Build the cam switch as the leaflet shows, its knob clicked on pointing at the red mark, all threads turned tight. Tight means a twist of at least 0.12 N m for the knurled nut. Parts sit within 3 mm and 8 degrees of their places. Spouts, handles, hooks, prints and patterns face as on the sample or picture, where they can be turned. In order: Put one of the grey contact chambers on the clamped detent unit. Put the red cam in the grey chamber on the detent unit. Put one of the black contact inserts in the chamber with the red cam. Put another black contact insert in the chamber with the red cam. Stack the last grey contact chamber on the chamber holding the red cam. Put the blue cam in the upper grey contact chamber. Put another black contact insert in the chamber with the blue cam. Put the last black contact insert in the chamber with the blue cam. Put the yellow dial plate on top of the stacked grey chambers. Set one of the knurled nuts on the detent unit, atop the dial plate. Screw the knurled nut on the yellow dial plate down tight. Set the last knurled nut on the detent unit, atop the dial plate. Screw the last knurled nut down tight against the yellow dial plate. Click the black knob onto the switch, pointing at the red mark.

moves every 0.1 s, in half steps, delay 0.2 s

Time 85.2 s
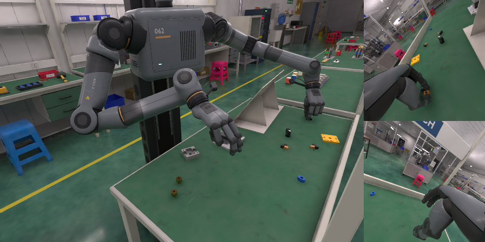C527 R527585369526595481541472413061t517508624i527585625m506585625r487540567e418574399 L653618476500600499507501600002t517467623i525440625m506456575r487460567e584537536

Lt501494498i500506497m500500498r500500498
Lt501493498i500507497m500500497r500500497
L500502500t501492498i499508497
Lm500500497r500500497
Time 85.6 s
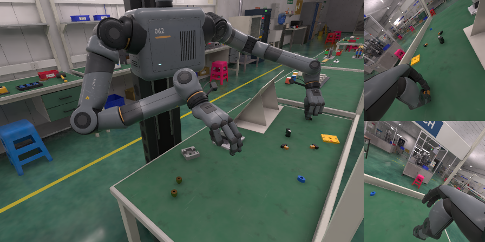C527 R527585369526595481541472413061t517508624i527585625m506585625r487540567e418574399 L653618476500600499507501600000t517466623i524443625m506456575r487460566e584537536

Lm500500497r500500497
Lm500500497
Lm500500497r500500497
L499498498
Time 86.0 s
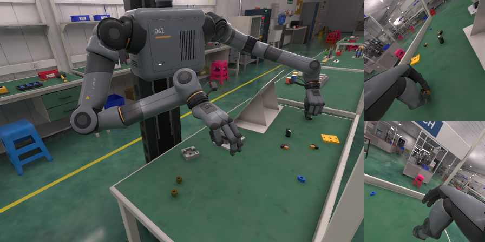C527 R527585369526595481541472413061t517508624i527585625m506585625r487540567e418574399 L653618476500600500506500600000t516465623i524444625m506456571r487460562e584537536

L495480494500498500500m500500497r500500497e500478510
L488462484502494499500
L467454463500486497500m500500497r500499498
L447454440502480496500
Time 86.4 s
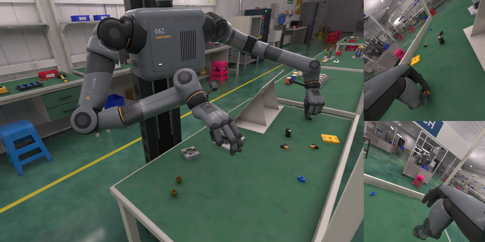C527 R527585369526595481541472413061t517508624i527585625m506585625r487540567e418574399 L653617476499600500506500600000t516465623i524444625m506456568r487460560e584535537

L440456430502478496500
L437460427502476496500m500499499r500498499
L437462427503476498500
L435460427502476499500
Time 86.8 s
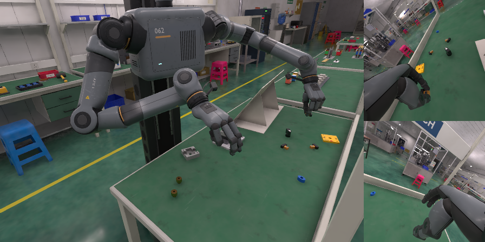C527 R527585369526595481541472413061t517508624i527585625m506585625r487540567e418574399 L645608466502600501495499600000t516465623i524444625m506456565r487459557e582524543

L435462427502476499500
L436462425500476497500
L439462426499476498500
L439464426499476498500
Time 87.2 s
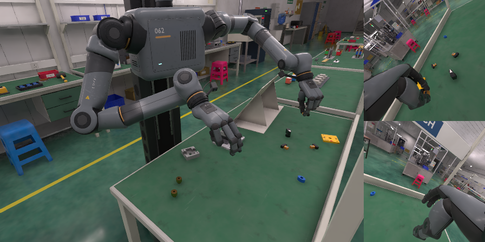C527 R527585369526595481541472413061t517508624i527585625m506585625r487540567e418574399 L629598448504600505475496597000t516465623i524444625m506455564r486457557e584513543

L436472428493476500500
L434480429487476502500
L431486432482476503500
L428490431480476503500
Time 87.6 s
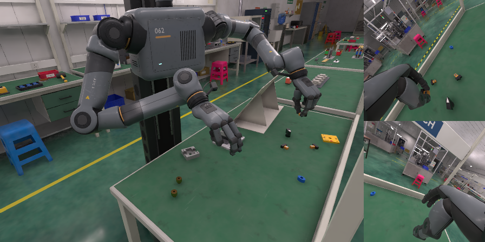C527 R527585369526595481541472413061t517508624i527585625m506585625r487540567e418574399 L616591434504600505460498592000t516465623i524444625m506455564r486457557e586522540

L425498434480476503500
L420506440484474502500
L416524458493472500500t503493498
L414540475501472502500e473584445
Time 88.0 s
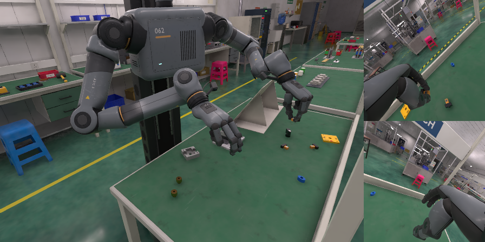C527 R527585369526595481541472413061t517508624i527585625m506585625r487540567e418574399 L599589417502599490442509581000t516465623i524444625m506455564r486457557e585541533

L413550488507472502500e468576444
L415556494510472503500e458572444
L415556494511472504500e449568443
L415556494509472506500e445562444
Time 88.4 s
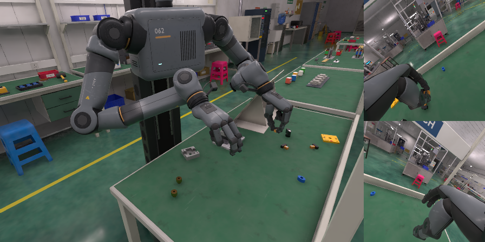C527 R527585369526595481541472413061t517508624i527585625m506585625r487540567e418574399 L580597410504599490425510566000t517465623i524444625m506455564r486457557e579560520

L424554495509476506500
L436550495508480504500
L460546497505488504500
L484538499
